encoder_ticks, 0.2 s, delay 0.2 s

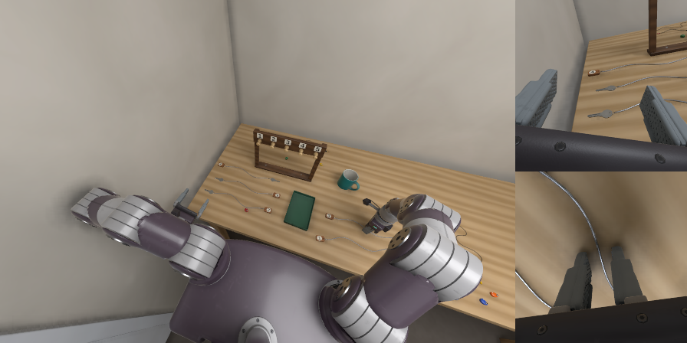R joints 29 45 57 46 0 33 94, 441 -395 792, -1 1 -100, 84 -54 -1, 25. L joints 87 66 29 107 -87 -87 136, 293 413 911, 100 -2 -7, -5 -93 -37, 94. Torso joints 754. Camera 12 24 1622, 57 18 -80, 31 -95 0
2373,2557,2695,2568,2049,2429,3116,25,3043,2804,2378,3266,1056,1062,3593,94,754

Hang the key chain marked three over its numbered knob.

2372,2558,2694,2567,2048,2428,3117,0,3043,2804,2378,3266,1056,1062,3593,94,754
